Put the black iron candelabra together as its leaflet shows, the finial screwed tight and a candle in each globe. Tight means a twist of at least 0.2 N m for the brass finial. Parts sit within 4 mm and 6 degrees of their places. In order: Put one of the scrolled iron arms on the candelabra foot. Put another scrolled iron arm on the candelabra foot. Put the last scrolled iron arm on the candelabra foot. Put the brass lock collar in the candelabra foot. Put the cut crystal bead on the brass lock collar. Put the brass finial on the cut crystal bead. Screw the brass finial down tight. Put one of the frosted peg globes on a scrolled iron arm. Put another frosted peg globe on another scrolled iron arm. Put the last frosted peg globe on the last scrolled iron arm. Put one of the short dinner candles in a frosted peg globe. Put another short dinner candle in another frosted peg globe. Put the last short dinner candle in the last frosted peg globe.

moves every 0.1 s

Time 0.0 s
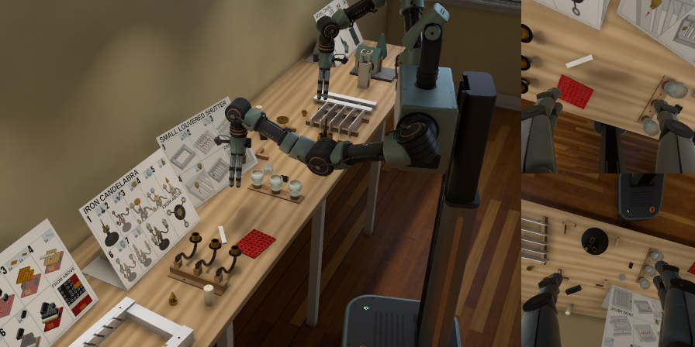C532 R551762822500600500483500401126t500425646i512574647m488574647e622669831 L472800732500600500517500599126t500575645i512426647m488426647e542767703

R501499499 L501499499
R501497499 L501497499
R501493499e498493499 L501493499e499492499
R502486499e498486499 L501486498e499486499
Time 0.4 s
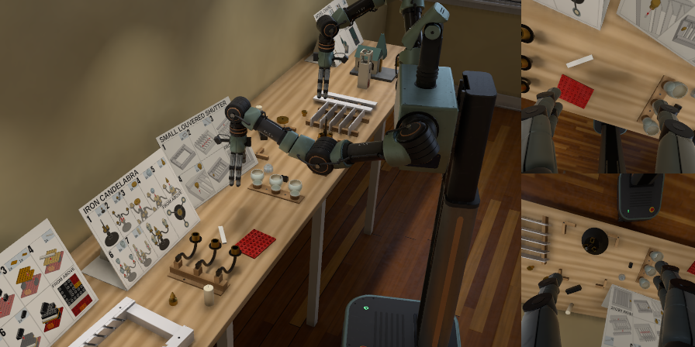C532 R550761822500600500483500401126t500425646i512574647m488574647e623668831 L472799732500600500517500599126t500575645i512426647m488426647e542766703

R502480498e498480499 L501480498e499480499
R502475498e499478497 L502475498e499477500
R501473499e499477497 L502473499e498476500
R501475499e498477498 L501475499e499476500
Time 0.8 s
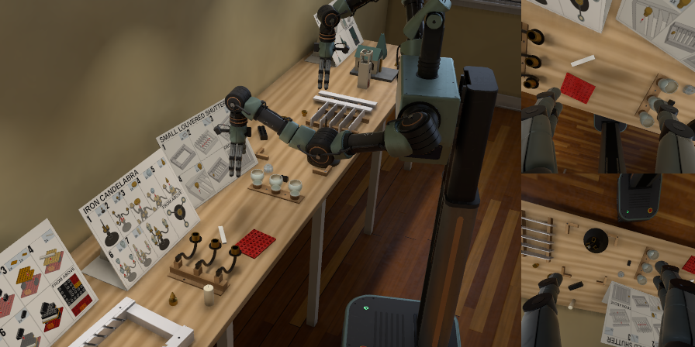C532 R551750822500600500483500401126t500425646i512574647m488574647e623660831 L473788732500600500517500599126t500575645i512426647m488426647e542757703

R501476499e497477498 L501476499e499476499
R501478499e497477499 L501479499e499477499
R501478499e497478499 L501479499e499477499
R501478499e497478499 L501478499e499477499
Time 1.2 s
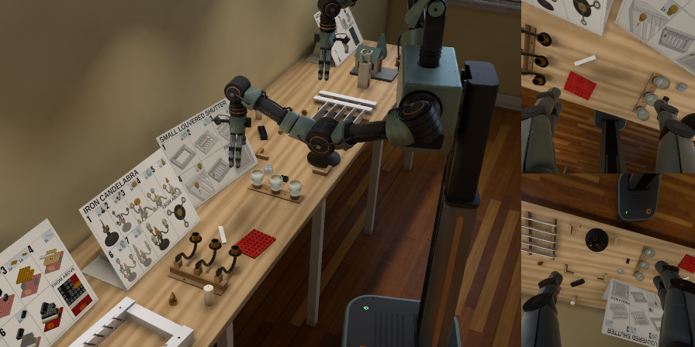C532 R551741822500600500483500401126t500425646i512574647m488574647e623651830 L472779732500600500517500599126t500575645i512426647m488426647e542748703

R501479498e497479499 L501478498e499478499
R501478498e497478499 L501477498e499477499
R502478499e497478499 L501479498e499478499
R502477499e498478500 L501478499e499477500
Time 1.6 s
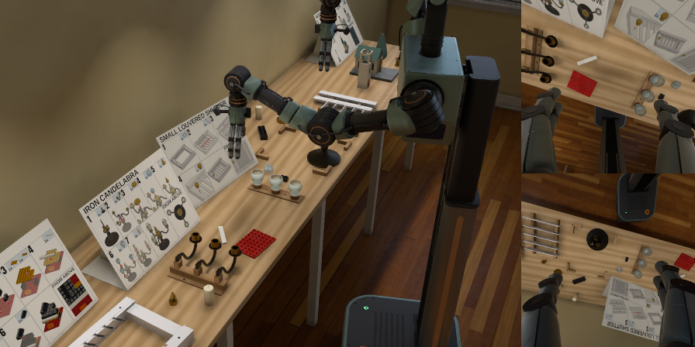C532 R551734822500600500483500401126t500425646i512574647m488574647e623642830 L472771732500600500517500599126t500575645i512426647m488426647e542740703

R501478499e498478499 L502478499e499477500
R501479499e497478499 L502478499e499478500
R501478499e497478499 L501478499e499477499
R501478498e497478499 L501478498e499477499
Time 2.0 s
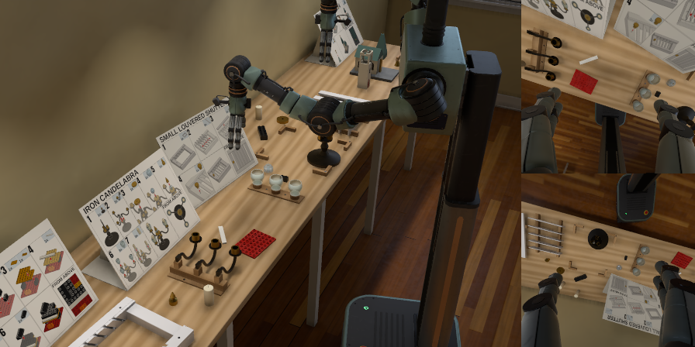C532 R550724822500600500483500401126t500425646i512574647m488574647e623634831 L472762733500600500517500599126t500575645i512426647m488426647e542731703

R501481498e496478500 L501481498e500478499
R502487498e495483502 L501487498e500483499
hold
hold
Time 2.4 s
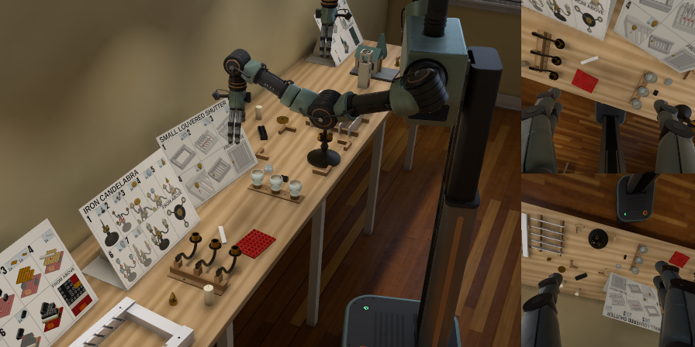C532 R551720822500600500483500401126t500425646i512574647m488574647e622627831 L472758732500600500517500599126t500575645i512426647m488426647e542725703

L502499499
hold
hold
hold
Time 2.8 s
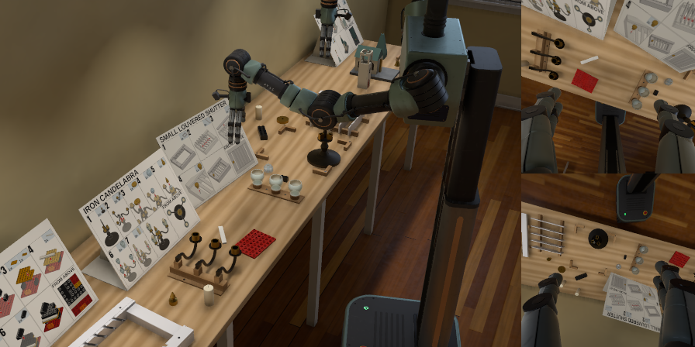C532 R551720822500600500483500401126t500425646i512574647m488574647e622627831 L472758732500600500517500599126t500575645i512426647m488426647e542725703

hold
R500499498499500501500
R499501497498501501500
R498502496497502501500
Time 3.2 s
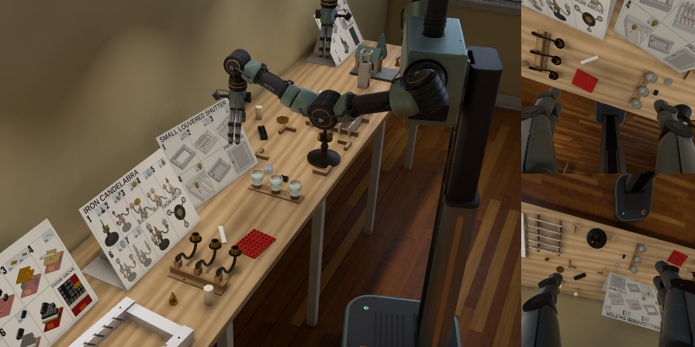C532 R550720821499600498482498402126t500425646i512574647m488574647e623628832 L473758732500600500517500599126t500575645i512426647m488426647e542725703

R498504495495502502500
R496505493494502503500
R496506491493503503500
R495506491492504503500
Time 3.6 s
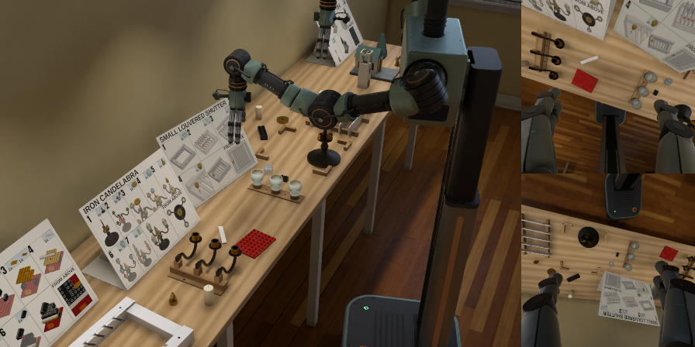C532 R548723819496599489479489403126t500425646i512574647m488574647e622631836 L473757733500600500517500599126t500575645i512426647m488426647e542725703

R493507489490504504500 L501499498
R492508489489505504500
R492508488488506504500
R491508488487506504500
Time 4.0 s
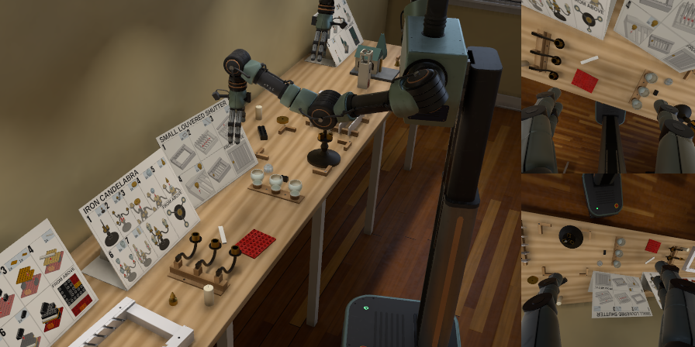C532 R544726814489596474473472408126t500425646i512574647m488574647e622637842 L472758732500600500517500599126t500575645i512426647m488426647e542725703

R490508487486507505500
R489508486485508505500
R489508486485509505500
R488508487484511504500
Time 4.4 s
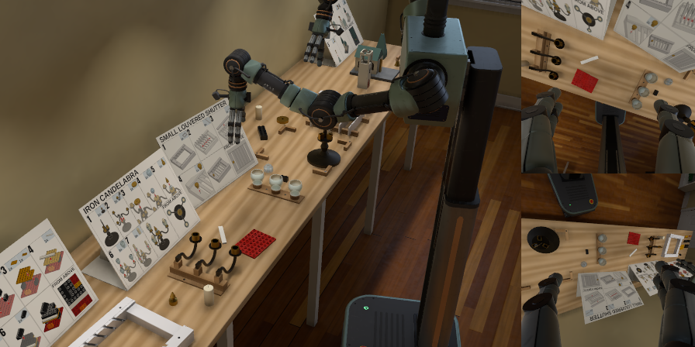C532 R539730809480589459467454418126t500425646i512574647m488574647e623647850 L472757733500600500517500599126t500575645i512426647m488426647e542725703

R487507487482512504500
R487506489481512504500
R486506489480513504500
R486506491480515503500
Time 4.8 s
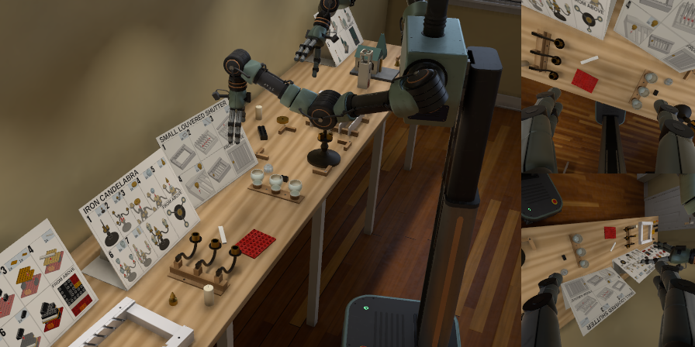C532 R532733804465572439456431443126t500425646i512574647m488574647e625662858 L472758732500600500517500599126t500575645i512426647m488426647e542725703

R486506493480516502500
R487506495479516502500
R487507497479517502500
R487507500478518501500
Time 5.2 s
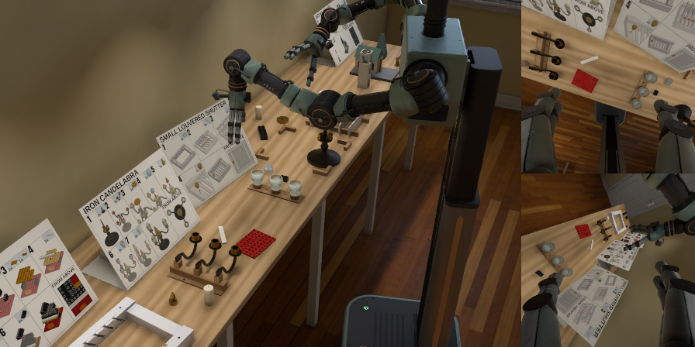C532 R524735803448551431448417478126t500425646i512574647m488574647e628680863 L472758732500600500517500599126t500575645i512426647m488426647e542725703

R488508503478519500500
R489510506477520499500
R490512508477520498500
R492515510477520497500e517547492
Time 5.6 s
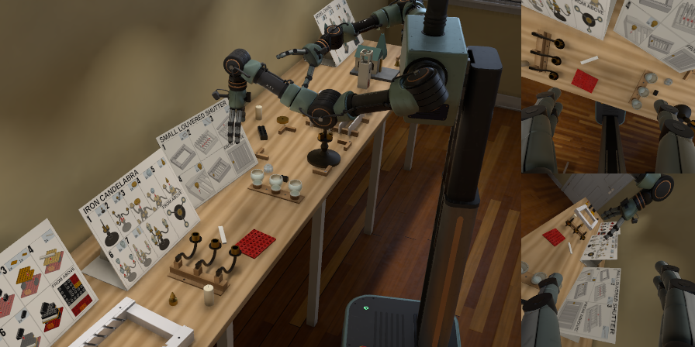C532 R519740806430529435446418521126t500425646i512574647m488574647e634700863 L472757732500600500517500599126t500575645i512426647m488426647e542724703

R493518512477521496500e517546489
R495521514476522495500
R498523515476522494500
R501528516476523493500
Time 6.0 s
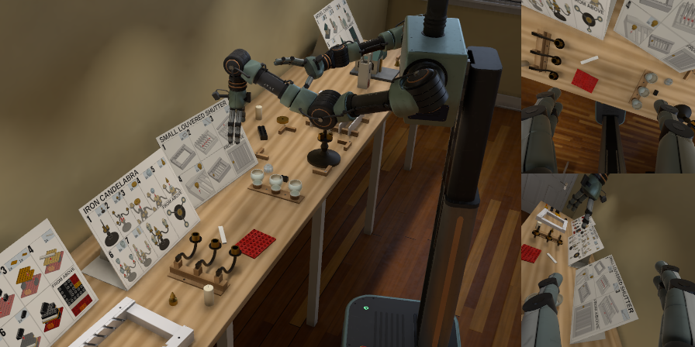C532 R516749812414516452454437562126t500425646i512574647m488574647e641719857 L472758732500600500517500599126t500575645i512426647m488426647e542725703

R504531516477522493500
R507535515476523492500
R510538514475523491500
R513541512476522490500
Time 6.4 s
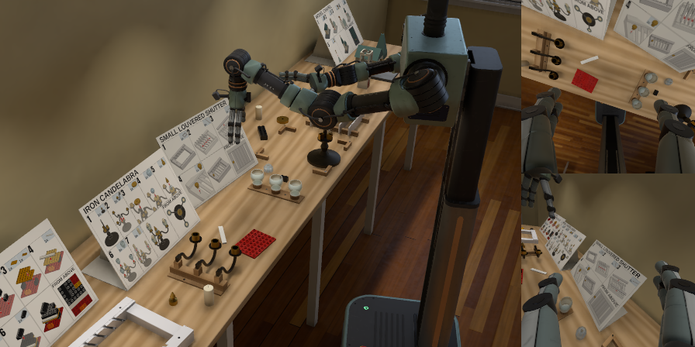C532 R518765820404514477473469591126t500425646i512574647m488574647e650737845 L472758732500600500517500599126t500575645i512426647m488426647e542725703

R516542510477521490500
R519544507477521490500
R521545504477521489500
R523546502478521489500
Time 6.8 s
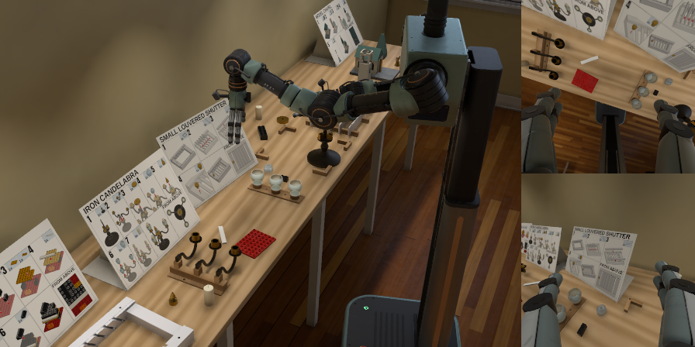C532 R524782823403523497497500600126t500425646i512574647m488574647e658749828 L472758732500600500517500599126t500575645i512426647m488426647e542725703

R522545501479521489500
R520545500480522488500
R516543500482522487500
R510541499484521486500
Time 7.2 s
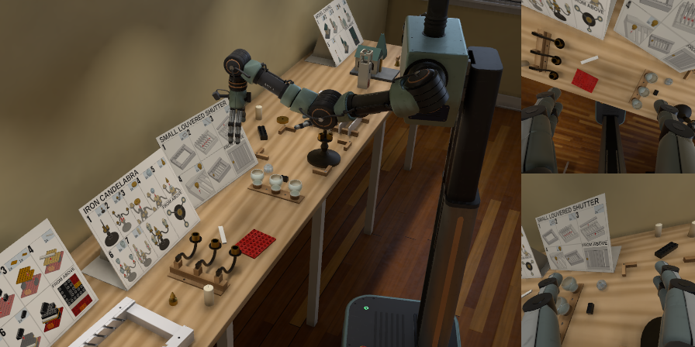C532 R532803824412543520533527590126t500425646i512574647m488574647e662758810 L473757732500600500517500599126t500575645i512426647m488426647e542725703

R503538497485520485500
R496533495487518485500
R491526492489515486500
R487519490490511487500
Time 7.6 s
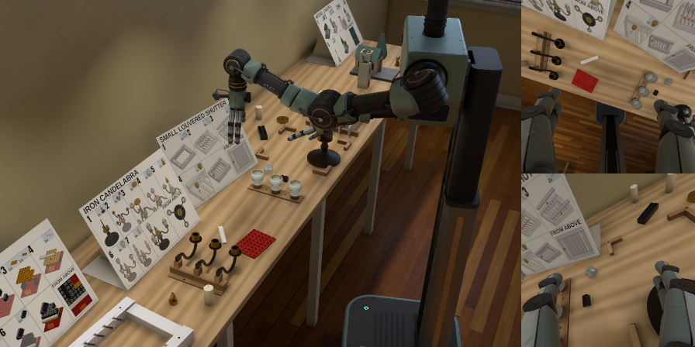C532 R531816822426561529557533575126t500425646i512574647m488574647e652766796 L472758732500600500517500599126t500575645i512426647m488426647e542725703

R485513487491508487500
R485509484491506488500
R485506482491505489500
R485503480492504489500
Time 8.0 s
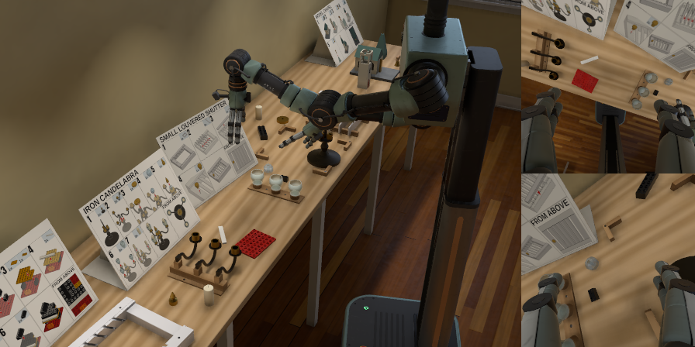C532 R525821816441576527569531565126t500425646i512574647m488574647e638771789 L472757732500600500517500599126t500575645i512426647m488426647e542725703

R485500479492502490500
R486498477492501491500
R488497478493500491500
R489495478493499492500
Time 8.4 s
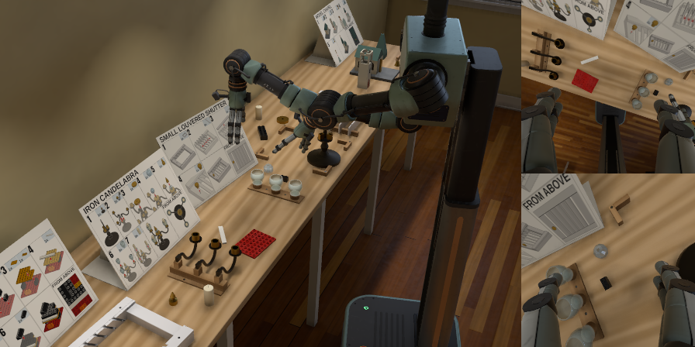C532 R518821806454587518575528560126t500425646i512574647m488574647e626772783 L472758732500600500517500599126t500575645i512426647m488426647e542725703

R490494479493499493500
R492494481494499494500
R492493481495499495500
R494493484496498495500
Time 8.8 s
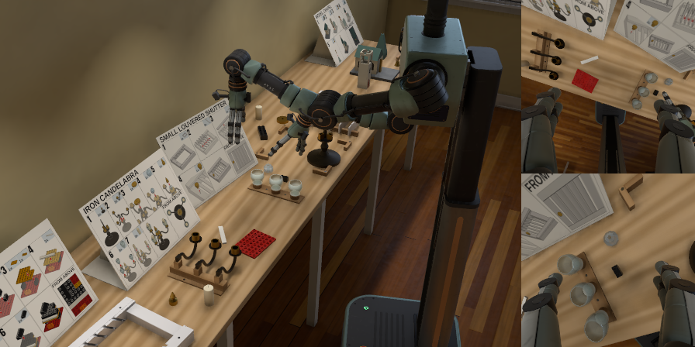C532 R515819799460591511576527559126t500425646i512574647m488574647e617771779 L472758732500600500517500599126t500575645i512426647m488426647e542725703

R495494486496498496500
R496495489497499497500
R498495491498499498500
R499496494498499499500
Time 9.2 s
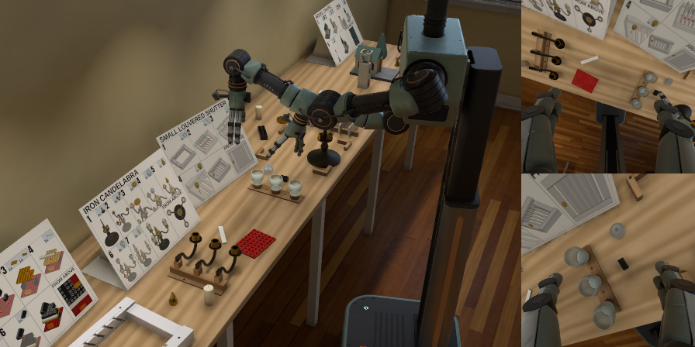C532 R513818794464593506576525559126t500425646i512574647m488574647e613771777 L472758732500600500517500599126t500575645i512426647m488426647e542725703

R500497496
hold
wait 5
R502498500
hold
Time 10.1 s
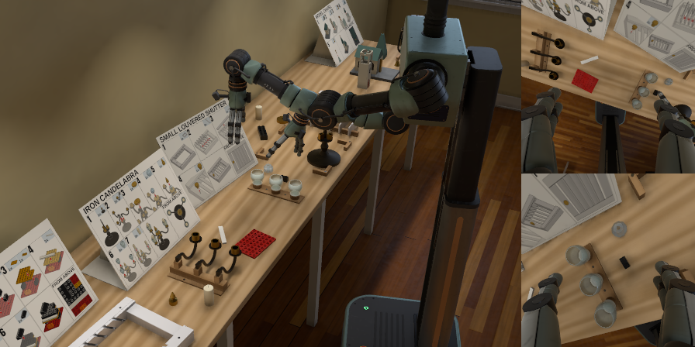C532 R513817794464593505576526559126t500425646i512574647m488574647e612771777 L472758732500600500517500599126t500575645i512426647m488426647e542725703

hold
hold
Rt500507500i500494500m500494500 L500507494501499501500t500493500i500507500m500507500
Rt500512500i500488500m500488500 L499515488502498501500t500488500i500512500m500512500
Rt500511500i500489500m500489500 L499521482502497502500t500488500i500512500m500512500
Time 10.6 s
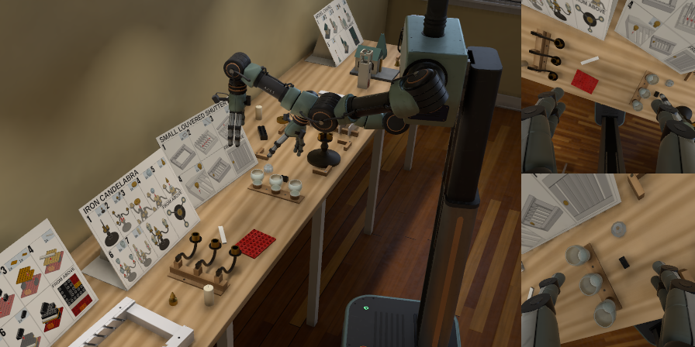C532 R513817794464593505576526559119t500431646i512568647m488568647e613771777 L472761730499600501515499599119t500569646i512433647m488433647e543727702

Rt500509499i500490499m500490499 L498522480502496502500t500490500i500511500m500511500
Rt500507500i500489500m500489500 L498527475502495503500t500493500i500511500m500511500
Rt500506500i500489500m500489500 L499530471503495504500t500495500i500511500m500511500
Rt500506500i500488500m500488500 L501535465503495505500t500495500i500511500m500511500
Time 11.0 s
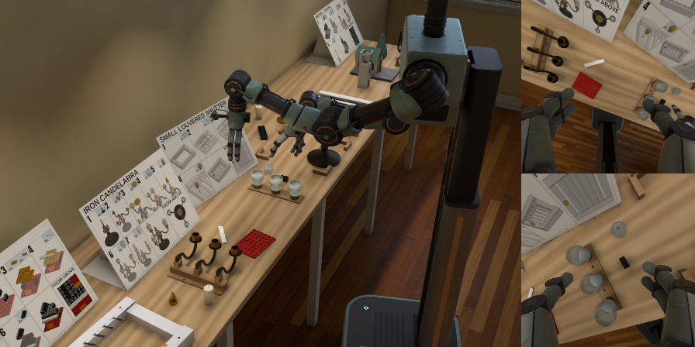C532 R513817794464593505576526559095t500442646i512554647m488554647e613771777 L471772721495600504509496600095t500558646i512446647m488446647e546737696

R501499499t500506500i500489500m500489500 L503536461502494505500t500494500i500511500m500511500
Rt500507500i500489500m500489500 L506538457501494505500t500492500i500511500m500511500
Rt500508500i500488500m500488500 L508537456500495506500t500492500i500511500m500511500
Rt500509500i500488500m500488500 L512534455499495507500t500491500i500512500m500512500
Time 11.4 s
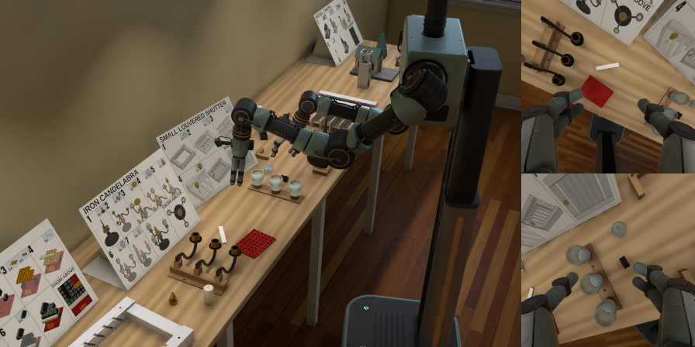C532 R513817793464593505576526559075t500449646i512541647m488541647e613771777 L472787704488599506502495600075t500550646i512459647m488459647e554751685

Rt500509500i500488500m500488500 L515532454498496508500t500491500i500512500m500512500
Rt500509500i500495500m500495500 L519530454498497508500t500491500i500505500m500505500
Rt500509500i500495500m500495500 L522527454497498508500t500491500i500505500m500505500
Rt500511500 L527524453496499509500t500489500
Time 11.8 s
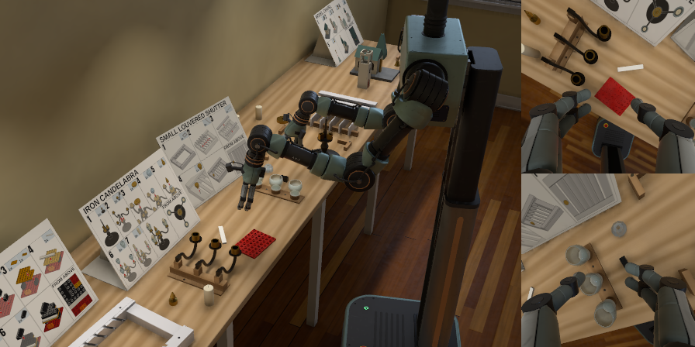C532 R513817793464593505576526559056t500459646i512532647m488532647e612771777 L477798688478597503498497600056t500541646i512468647m488468647e568763671

Rt500502499i500497499m500497499 L531520454495500509500t500498499i500504499m500504499
Rt500510498i500490498m500490498 L536515456495502510500t500490498i500510498m500510498
Rt500502500i500499500m500499500 L540509460495505510500t500498500i500501500m500501500
Rt500510498i500495499m500495499 L544503467495508510500t500490498i500505499m500505499
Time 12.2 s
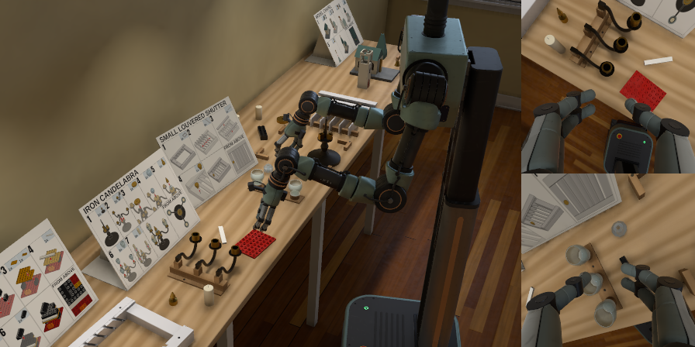C532 R513817793464593505576526559041t500467645i512526646m488526646e612771777 L490806669465594497499503600041t500533645i512474646m488474646e590770653

Rt500501501i500504501m500504501 L543498476495509509500t500499501i500496501m500496501
L538495487496509507500
L529494495498508505500t500502501
L516495499
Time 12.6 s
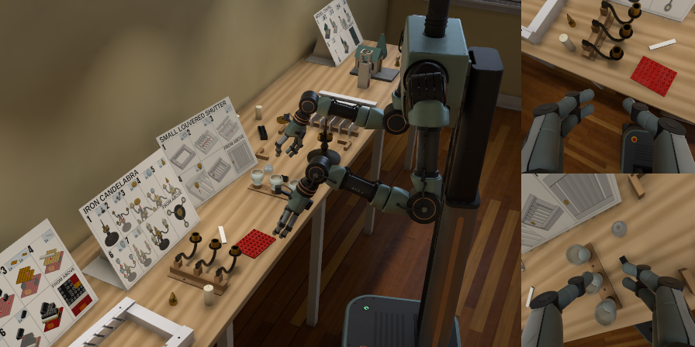C532 R514817793464593505576526559040t500470645i512528647m488528647e612771777 L506805660453588497511510599040t500530646i512472647m488472647e609767638

L505498500500502501500
hold
L501500500
B500501501
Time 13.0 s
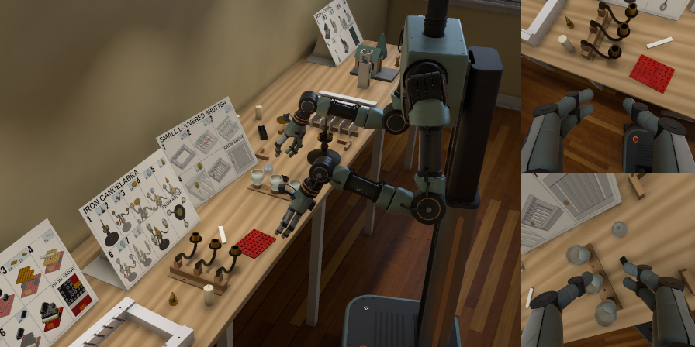C532 R513817793464593505576526559042t500470646i512529647m488529647e612771777 L508805660452588498514510599041t500530646i512471647m488471647e611766637

B503506507
B509516520
B515529535
R497499496501500499500 B520541549
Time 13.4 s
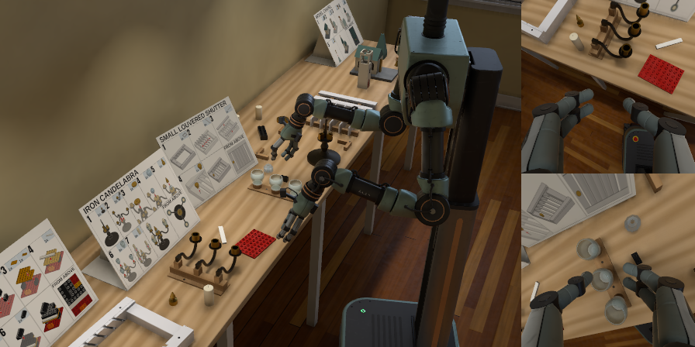C532 R507817784464593502573527563042t500470646i512529647m488529647e606771771 L509804650452587495509511599042t500530646i512471647m488471647e611766631

B524550560
B527556567
B528560572
R503499501 L502498500500500500500 B528560571
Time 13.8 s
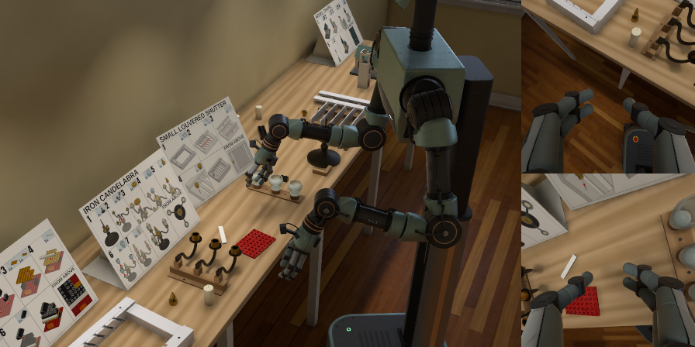C532 R483817737465594497560525576042t500470646i512529647m488529647e583771744 L509805606454588487490510599042t500530646i512471647m488471647e615766607

B527558570
B525554566
B521546556
B517536544
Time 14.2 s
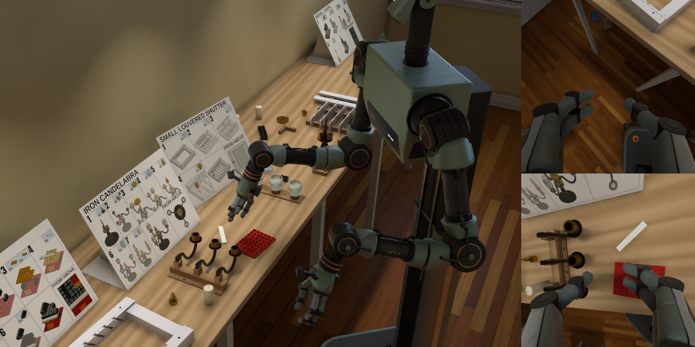C532 R470817688466594491545525586042t500470646i512529647m488529647e567771714 L520805564457588479472509596042t500530646i512471647m488471647e623766586

B513526532
B507512517
hold
hold
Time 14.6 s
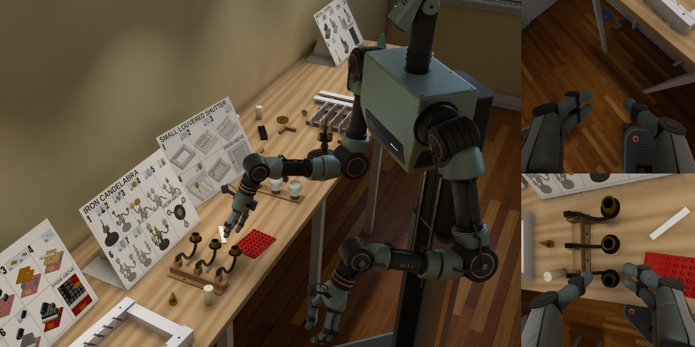C532 R468817673467594489540525588042t500470646i512529647m488529647e563771705 L525805552459588476467510594042t500530646i512471647m488471647e627766580

hold
hold
L501501497
hold
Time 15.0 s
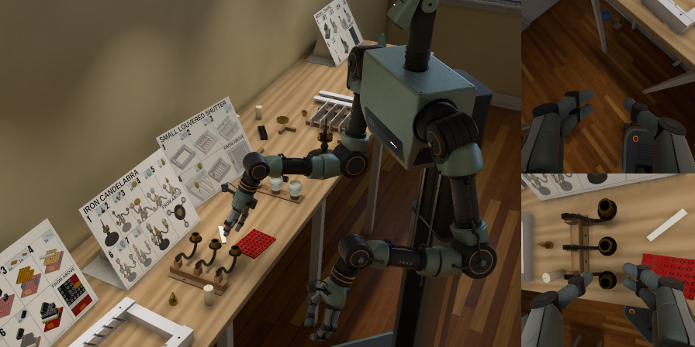C532 R467817674467594488540525588042t500470646i512529647m488529647e562771705 L525805553459588476467510594042t500530646i512471647m488471647e626766580

hold
hold
hold
hold
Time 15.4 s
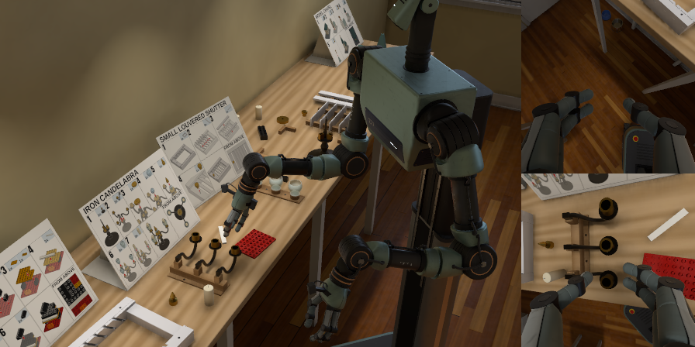C532 R467817674467594488540525588042t500470646i512529647m488529647e563771704 L525805553459588476467510594042t500530646i512471647m488471647e626766580

R492501501502500494500
R483503501504500488500
R473504502506501483500
R472505503507501481500
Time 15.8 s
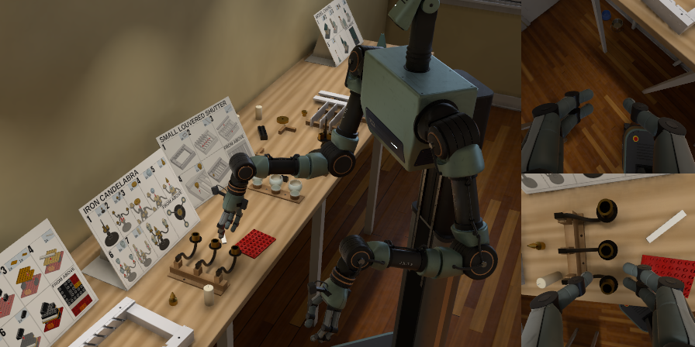C532 R462819674480598493543515589042t500470646i512529647m488529647e548767703 L525805553459588476467510594042t500530646i512471647m488471647e626766580

R477502503505501484500
R485501503504500489500
R492500502502500493500
R496499501501500496500
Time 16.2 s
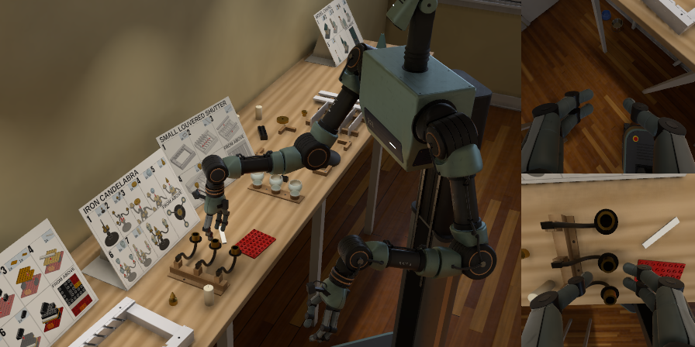C532 R454820675498600499545501589042t500470646i512529647m488529647e531759701 L525805553459588476467510594042t500530646i512471647m488471647e627766580

hold
hold
hold
hold
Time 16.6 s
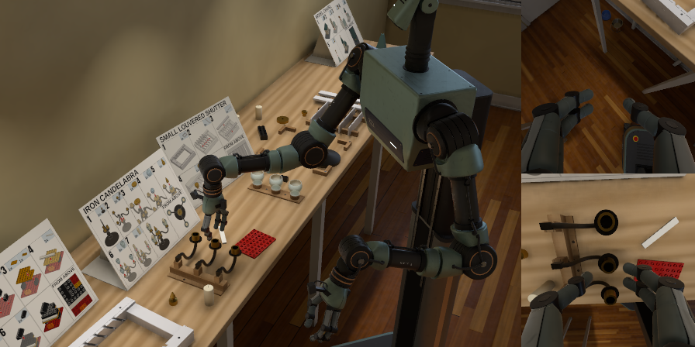C532 R454820675500600500546500589042t500470646i512529647m488529647e529758701 L525805553459588476467510594042t500530646i512471647m488471647e627766580

R501508500501500500500
R501517500
R501521500
R501519500
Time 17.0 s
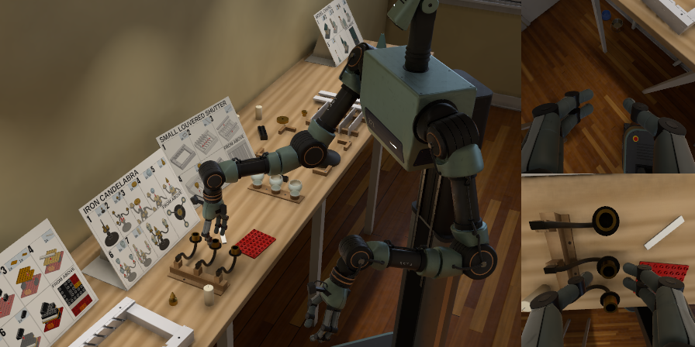C532 R454826675500600501546499589042t500470646i512529647m488529647e529758700 L525805553459588476467510594042t500530646i512471647m488471647e626766580

R501514500
R501509501
hold
R501500501
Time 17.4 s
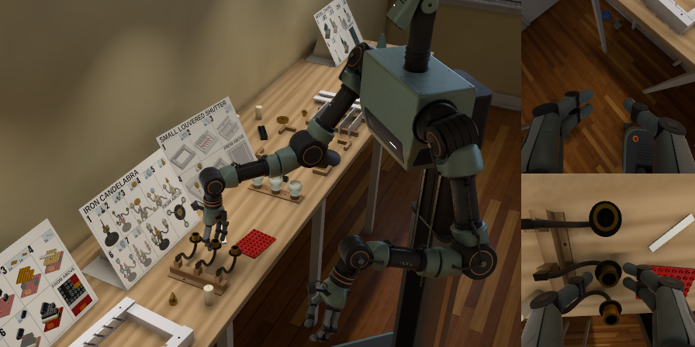C532 R454830675500600501546499589042t500470646i512529647m488529647e528757700 L525805553459588476467510594042t500530646i512471647m488471647e626766580

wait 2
Rt500505500i500495500m500495500
hold
Rt500506500i500495500m500495500
Rt500506500i500495500m500495500
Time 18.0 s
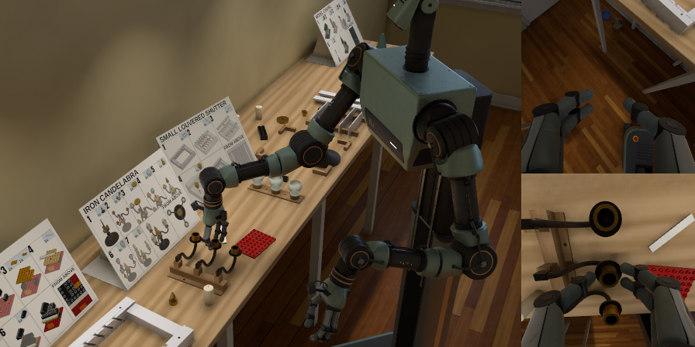C532 R454830675500600501546499589034t500474646i512525647m488525647e528757700 L525805553459588476467510594042t500530646i512471647m488471647e626766580

Rt500505500i500495500m500495500
Rt500505500i500495500m500495500
Rt500505500i500495500m500495500
Rt500505500i500495500m500495500
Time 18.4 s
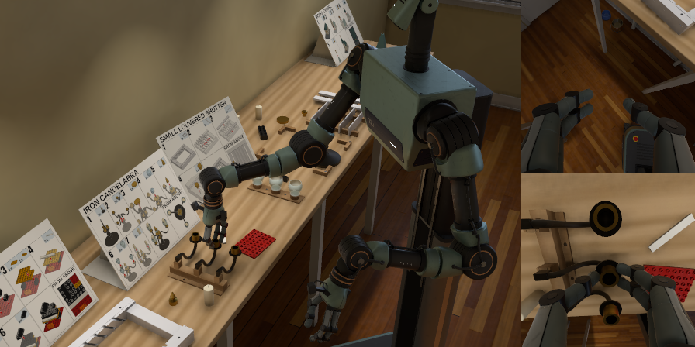C532 R454830675500600501546499589023t500479646i512520647m488520647e528757700 L525805553459588476467510594042t500530646i512471647m488471647e626766580

Rt500500499i500495500m500495500
Rt500506498i500497499m500496499
Rt500515494i500490496m500490496
Rt500525489i500484493m500483493
R501496500499500501500t500527487i500482492m500482492
R501491501496500502500i500482492m500481492
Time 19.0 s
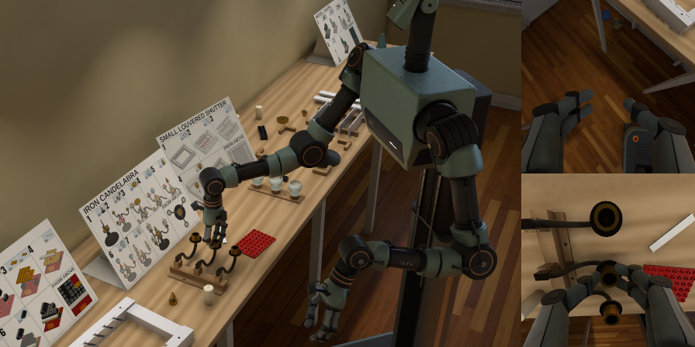C532 R454830675500600501546499589017t500482645i512516646m488516646e528757700 L525805553459588476467510594042t500530646i512471647m488471647e626766580

R501485501496500502500i500481492
R501481501
R501475501499499501500i500482493
R502468502499497500500
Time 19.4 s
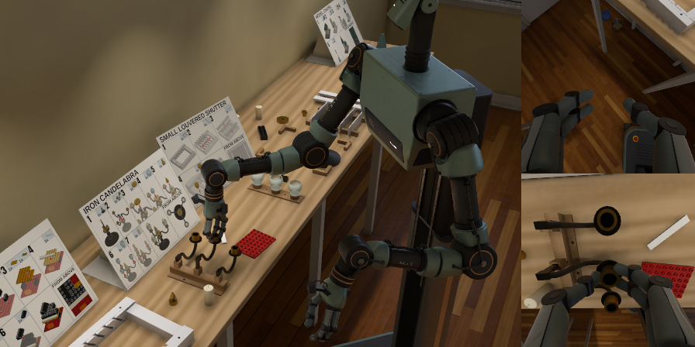C532 R454823675498600497545504589016t500483645i512516646m488516646e531759702 L525805553459588476467510594042t500530646i512471647m488471647e627766580

R504467507500490501500
R507471513501479503500
R511478518502471504500
R511482519502469504500
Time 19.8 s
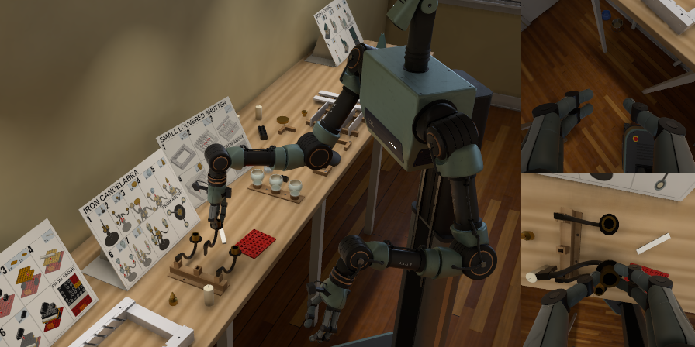C532 R456812679495600497521504598016t500483645i512516646m488516646e535762705 L525805553459588476467510594042t500530646i512471647m488471647e627766580

R511483519502469504500
R511483519503469504500
R511484518503469503500
R511484519504468503500
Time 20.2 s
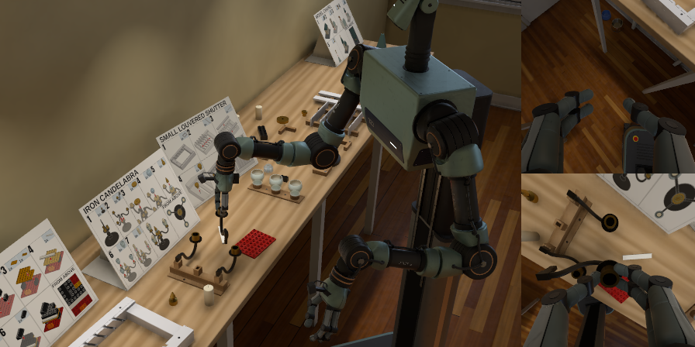C532 R460805687491600498477500597016t500483645i512516646m488516646e540765711 L525805553459588476467510594042t500530646i512471647m488471647e626766580

R511484518504469504500
R511484518504469504500
R511484519505469503500
R511484519505469503500
